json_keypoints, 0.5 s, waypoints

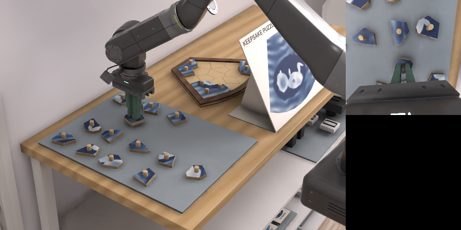R 675 148 37, -1 0 -100, 100 3 -1, 11. Base. Camera -273 1090 874, 55 -64 -53, -76 -66 1
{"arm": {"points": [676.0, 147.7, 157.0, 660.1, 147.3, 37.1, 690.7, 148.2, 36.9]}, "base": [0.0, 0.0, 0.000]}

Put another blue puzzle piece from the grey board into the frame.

{"arm": {"points": [675.9, 90.6, 191.8, 665.6, 86.8, 71.9, 684.9, 93.7, 71.7]}, "base": [0.0, -0.1, 0.000]}
